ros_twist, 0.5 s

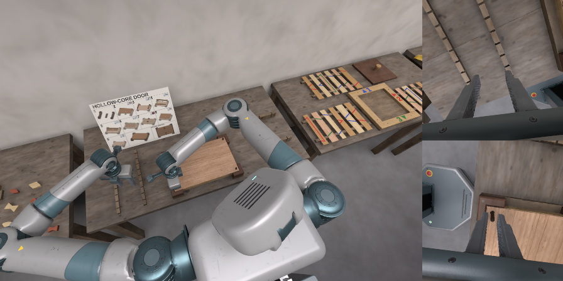R 405 164 921, 0 0 -100, 100 1 0, 19. L 473 381 959, 0 0 -100, -26 -97 0, 49. Base. Camera 34 126 1904, 49 -19 -85, -33 -94 2

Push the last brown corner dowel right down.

right_twist: {linear: {x: -0.001, y: 0.000, z: 0.027}, angular: {x: 0.00, y: 0.00, z: 0.00}}
right_gripper: {position: 0.018}
left_twist: {linear: {x: 0.000, y: 0.000, z: 0.000}, angular: {x: 0.00, y: 0.00, z: 0.00}}
left_gripper: {position: 0.049}
cmd_vel: {linear: {x: 0.000, y: 0.000}, angular: {z: 0.000}}
